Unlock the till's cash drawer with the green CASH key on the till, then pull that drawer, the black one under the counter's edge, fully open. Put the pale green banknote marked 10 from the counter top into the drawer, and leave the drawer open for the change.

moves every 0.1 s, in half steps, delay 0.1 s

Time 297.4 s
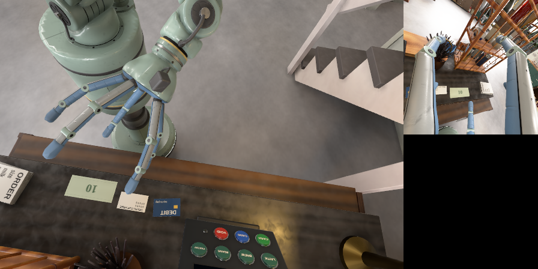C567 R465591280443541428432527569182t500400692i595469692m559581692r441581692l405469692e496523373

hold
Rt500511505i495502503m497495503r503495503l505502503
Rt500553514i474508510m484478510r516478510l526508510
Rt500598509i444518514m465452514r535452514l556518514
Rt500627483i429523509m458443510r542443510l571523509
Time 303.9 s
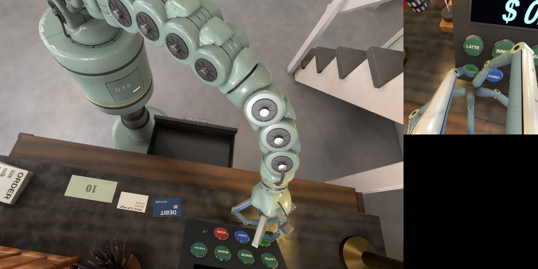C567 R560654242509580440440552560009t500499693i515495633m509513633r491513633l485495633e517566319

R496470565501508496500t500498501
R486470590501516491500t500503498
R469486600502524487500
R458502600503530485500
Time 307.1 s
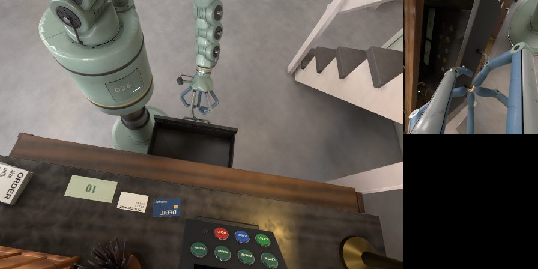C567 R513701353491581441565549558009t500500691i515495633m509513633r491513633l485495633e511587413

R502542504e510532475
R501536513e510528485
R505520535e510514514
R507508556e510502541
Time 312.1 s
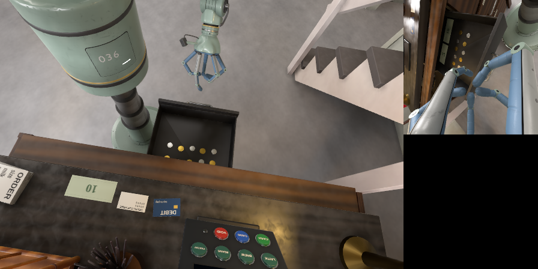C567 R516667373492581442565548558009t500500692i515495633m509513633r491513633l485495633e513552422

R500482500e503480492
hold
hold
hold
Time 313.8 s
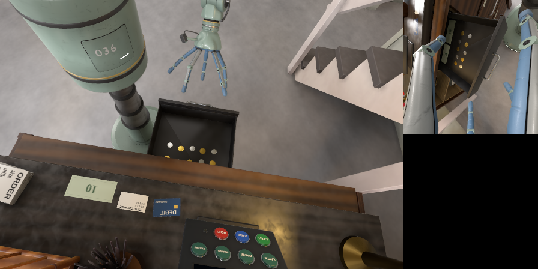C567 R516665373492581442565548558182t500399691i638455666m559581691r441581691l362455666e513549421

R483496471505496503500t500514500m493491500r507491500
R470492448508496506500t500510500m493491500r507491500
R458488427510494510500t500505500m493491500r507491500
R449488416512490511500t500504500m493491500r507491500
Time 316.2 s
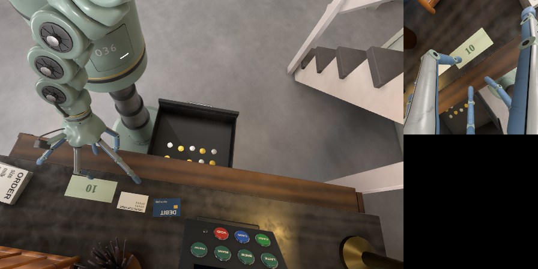C567 R435657288495594465513535593077t500455692i638455665m526536691r474536691l362455665e472547323

R476554481482498502500e466554479
R488536489489500502500e479536488
Re491516496
hold
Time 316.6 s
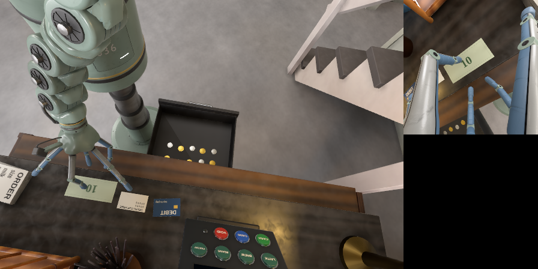C567 R430667284494590456512544589078t500455692i638455666m526536691r474536691l362455666e467555319

hold
hold
R503518502
R504536505e481520485
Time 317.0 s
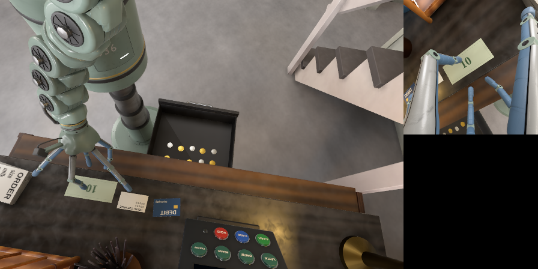C567 R430667283494590456512544589078t500455692i638455666m526536691r474536691l362455666e466555319

R503540502e473520476
R502536501e469518474
R501528503e473516476
R501520503e480512479
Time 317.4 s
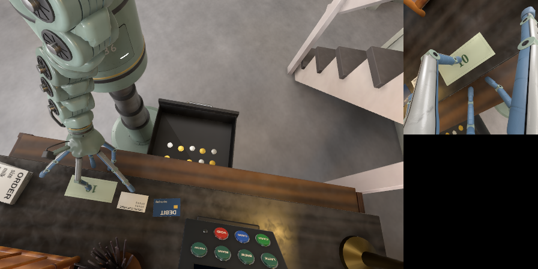C567 R430675284494590456512544589078t500455692i638455666m526536691r474536691l362455666e461560315

R502510511e494510488
R504504522t500501500e506510495
R506504531e513512502
R505502535e520514514
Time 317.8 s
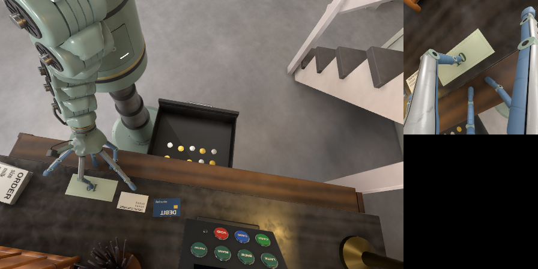C567 R431677287494589455512545588079t500452692i638455666m526536691r474536691l362455666e461562313

R504502537t500505499e521516519
R502502536e519516518
R504502532t500505499e519514515
R505502528t500505499
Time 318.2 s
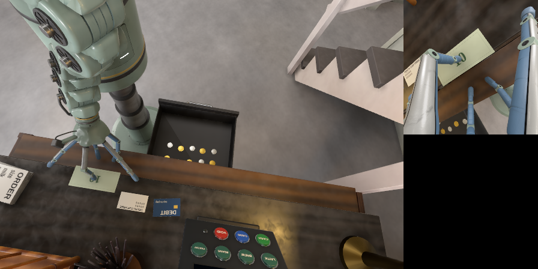C567 R432677294494589455512545588079t500453691i638455666m526536691r474536691l362455666e466565317

R502502518t500505500
Rt500505500
Rt500505500
Rt500506500
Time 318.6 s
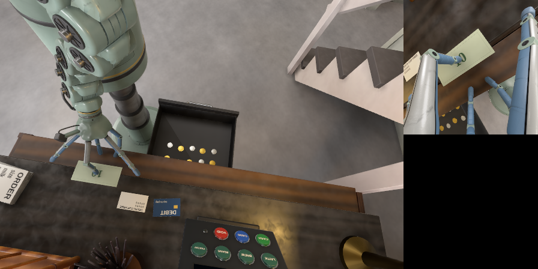C567 R432677297494589455512545588078t500454691i638455666m526536691r474536691l362455666e467566319

R499502502
R499494502
R499486502
R501486498500500500500
R502490494496500499500t500504500m499498500r501498500
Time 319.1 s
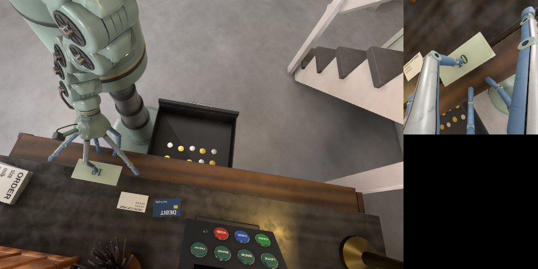C567 R432675297494589456512545589074t500460691i638455666m526536691r474536691l362455666e468565319

R501494491492500502500t500508500m495494500r505494500
R500498490489500502500t500512500m493491500r507491500
R499502487487500501500t500512500m493491500r507491500
R496502485486500503500t500512500m493491500r507491500
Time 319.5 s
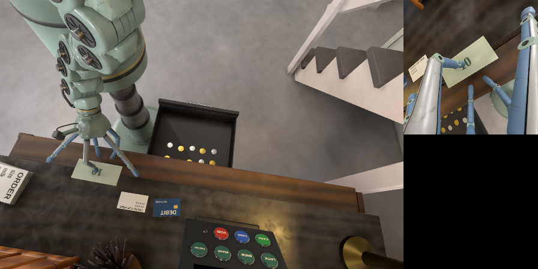C567 R432674294493586449512551585052t500472691i638455666m520528691r480528691l362455666e470568321

R497502483484500501500t500511500m493491500r507491500
R500502483484500501500t500505500m493491500r507491500
R499502484486500503500t500504500m494491500r506491500
R498500489487500501500t500505498i498501502m498498499r502498499l502501502
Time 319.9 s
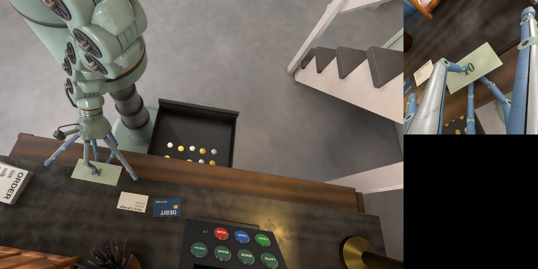C567 R431674290492580440511560579027t500482691i638455666m512517691r488517691l362455666e470573322

R498500492492500502500t500502500i501500500m500499500r500499500l500500499
R498500496494500501500m500499500r500499500l500500499
R498496499t500503499i496501503m497496499r503496499l503501503
R499492502t500501500i499500500m500499500r500499500l499500500
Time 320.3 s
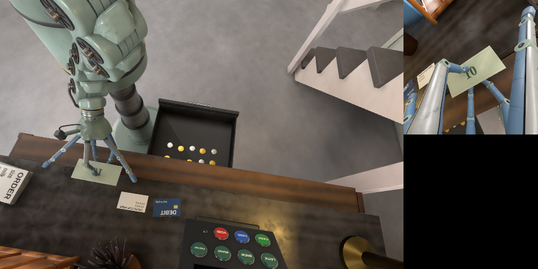C567 R431673289491577437511564576022t500485691i637456667m511514691r489515691l363455666e470575323

R501490503t500504501m498497501r502497501
R501488503t500502501
R501488503t500504500m498497500r502497500l499500499
R502490501t500505500m497495500r503495500
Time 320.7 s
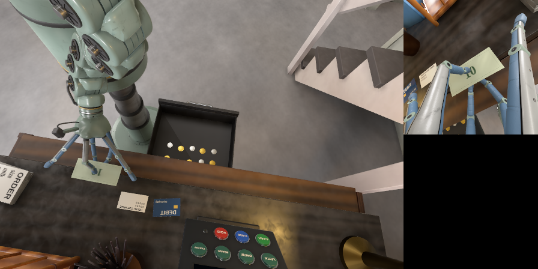C567 R431671289491577437510564576015t500489691i631457672m509512692r491512692l362455666e471574324

R502492501
R502494501t500505500m497496500r503496500
Rt500505500m497495500r503495500
Rt500505500m497496500r503495500
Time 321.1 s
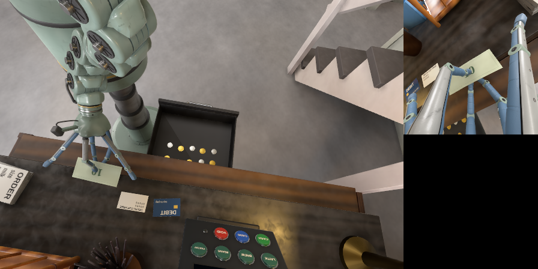C567 R431670290491577436510564576003t500495692i631457672m505507692r495507692l362455665e472573325

Rt500505500m497495500r503495500
Rt500506499m496494499r504494499
Rm495493499r505493499
Rt500503498m494492498r506492498
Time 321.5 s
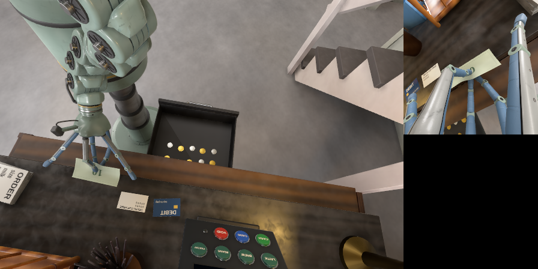C567 R431670290491577436510564576001t500495693i631457672m504506694r496506694l362455665e473573325

Rt500510496i506498495m495493496r506492496l502501502
R502496501503500499500t500513495i501500499m494492495r506491495l509503508
R503488499510500500500i498501502
R494486501514500500500i495501504l509503507e483454464
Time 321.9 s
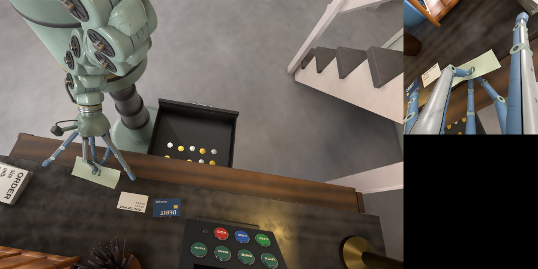C567 R432669290492579439511562578000t500496693i630458673m504506694r496506694l369457672e473571324

R488488504515502503500i497501502l509503507e446448424
R497488501513500499500l509503507e414438406
R509486494511500495500i496501503l509503506e413440425
R508486496511500495500i494502504e429450451
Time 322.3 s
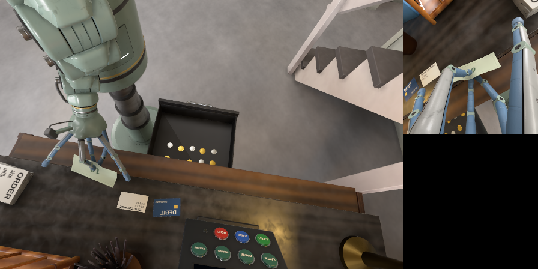C567 R431666290491584446511554583000t500496693i626459676m504506694r496506694l379461680e459559309

R507486497512498496500e442450465
R505478496517498497500l502501501e461434473
R503472499522500496500i496501503e487422484
R502474497519500496500i495502503
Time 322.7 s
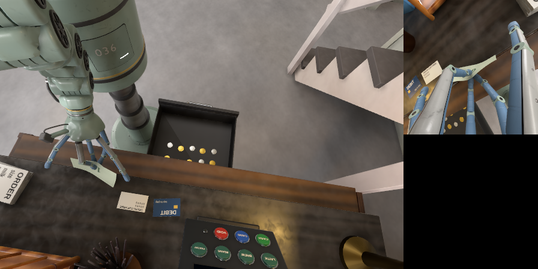C567 R432662290494590456512544589000t500496693i620461680m504506694r496506694l384462682e451546303

R500482500516500499500i496501502
R498490499
R499498502
Ri499500500
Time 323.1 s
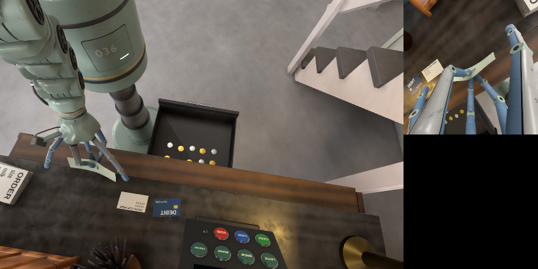C567 R432660291495593463512538592000t500496693i616462682m504506694r496506694l384462682e450539303

Rl501500501
hold
R515500503502500501500
R540502506503502502500
R569504513505502503500
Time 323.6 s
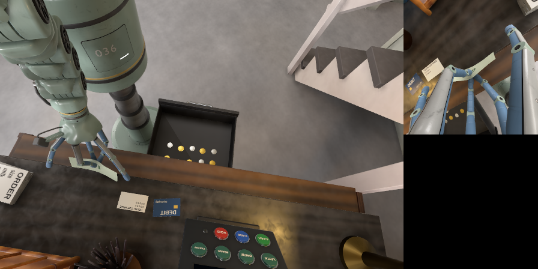C567 R436660291494593464513537592000t500496693i615463682m504506694r496506694l385463683e455539303

R592504522507502505500
R602502532505502503500
R604502540502502504500
R601502548
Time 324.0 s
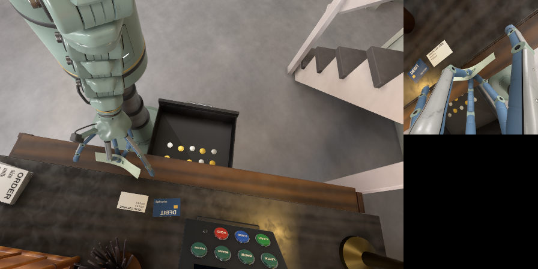C567 R456661298490594466513535593000t500496693i615463682m504506694r496506694l385463683e481538314

R596504554498498499500
R592504561497498498500
R589506564496498499500
R588510566494498498500
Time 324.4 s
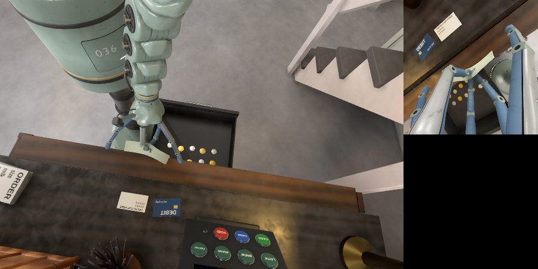C567 R477661310490593463512538592000t500496693i615463682m504506694r496506694l385463683e503540336

R587514567495498497500
R587516565495498497500
R588520563495498497500
R585530564495498497500
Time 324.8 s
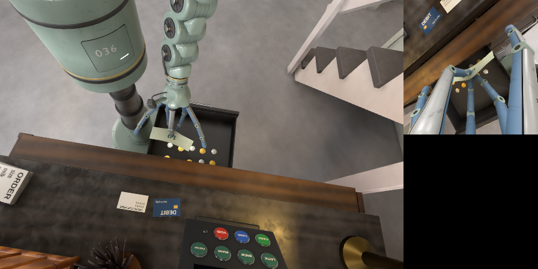C567 R496665324492591459512542590000t500496693i615463682m504506694r496506694l385463683e518544364

R583542560496498495500
R565564547e526554518
R542588527501500498500e523576477
R520602509
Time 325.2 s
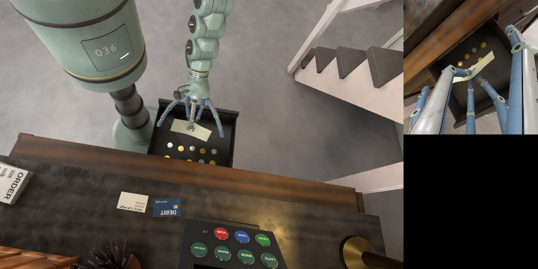C567 R510678334493590457512544589000t500496693i615463682m504506694r496506694l385463683e524556374

R508604503
R503594499
R503584499
R501564503
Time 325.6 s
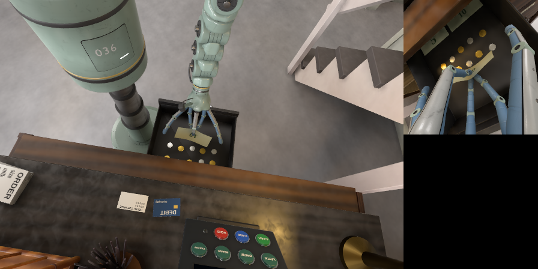C567 R511699335493590457512544589000t500496693i615463682m504506694r496506694l385463683e523576372

R498542511
R503524514
R500518517
R501512513
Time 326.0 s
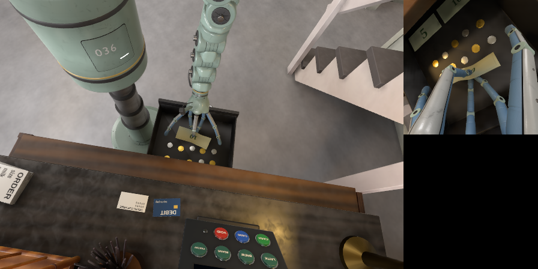C567 R511706339494590457512544589000t500496693i615463682m504506694r496506694l385463683e522583374

hold
R500500500
hold
hold
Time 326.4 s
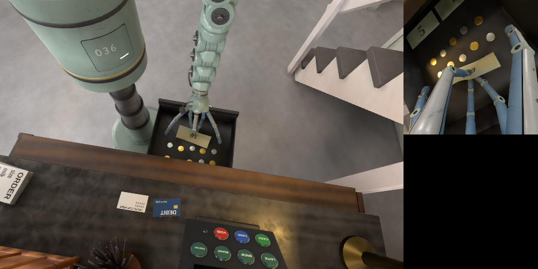C567 R512706339494590457512544589000t500496693i615463682m504506694r496506694l385463683e522583375

R500502500t500508496i503499499m495493496r505493495l497499498
R499504502t500497498i511496493m501501498r500501497l488496492
R501502503503500499500t500487499i517495488m506508498r494508498l481494486
R501500503508500498500t500484499i518494486m508510498r493510498l482494486
R501498503511500498500t500487500i513496489l488496490
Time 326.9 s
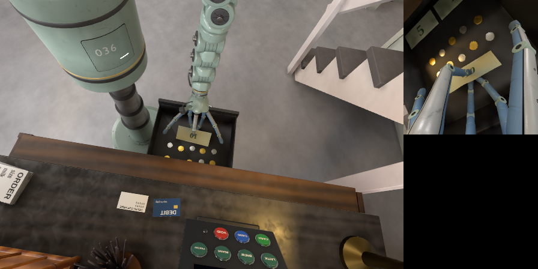C567 R512707340494591458512542590012t500488692i628458674m507510692r492510692l370458673e521583373

R501498503513500499500t500495500r497504500
R501498503516500499500t500499500
R499498502516500499500
R501490503514500497500
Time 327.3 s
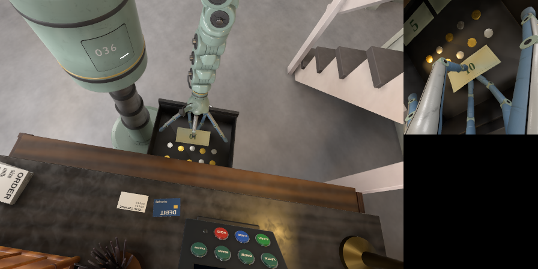C567 R512707341496594467513533594028t500480692i638455665m512516691r488516691l361455665e521580366

R502478504510500500500
R502454501503500499500
R502426501494500501500t500499500m501501501r500501500
R497406501491502503500t500494500m504505501r496505500
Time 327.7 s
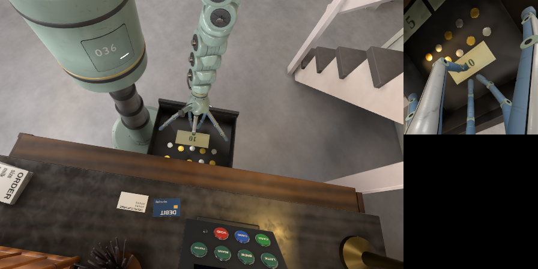C567 R512699342497596472513528595028t500480691i638455665m512516691r488517691l361455665e522570366

R501396503489500502500t500488500m507510500r493510500
R502398501491500503500t500484500m509513500r491513500
R497402501492500504500t500483500m510514500r490514500e503410548
R499418504493502503500m507510500
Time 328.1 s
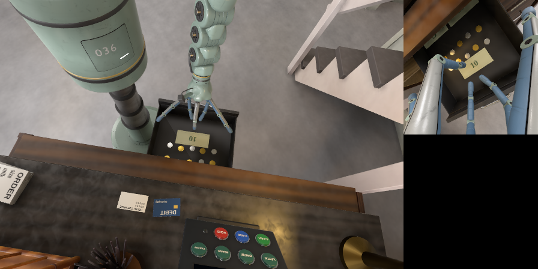C567 R512678342496594465513535593057t500465692i638455665m520528692r480528692l361455665e523550377

R496440502
R498466503
hold
hold
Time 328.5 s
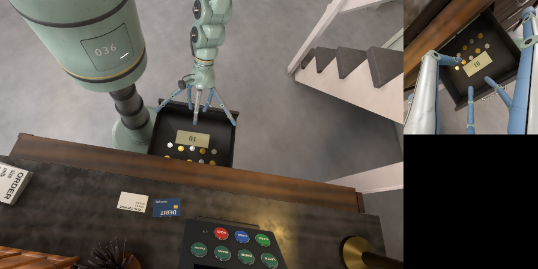C567 R512666342495593463513537592075t500456692i638455665m526535692r475535691l361455665e523542380

R497500501
hold
hold
hold
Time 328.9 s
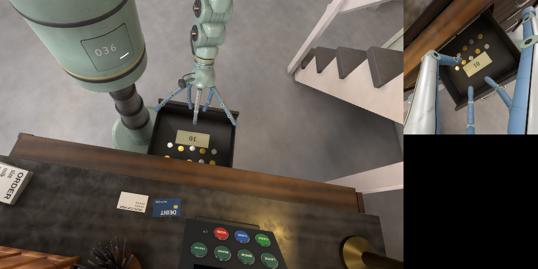C567 R512666342495593463513537592075t500456692i638455665m526535692r475535691l361455665e523542380

hold
hold
hold
hold
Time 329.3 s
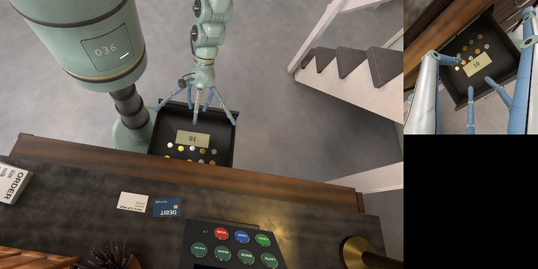C567 R512666342495593463513537592075t500456692i638455665m526535692r475535691l361455665e523542380

hold
hold
hold
hold
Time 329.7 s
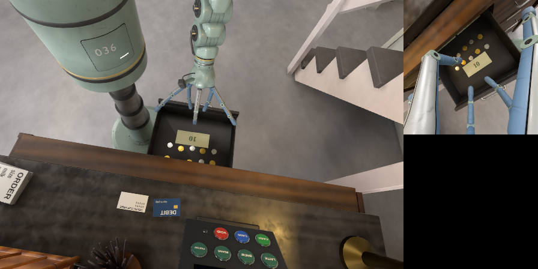C567 R512666342495593463513537592075t500456692i638455665m526535692r475535691l361455665e523542380

done
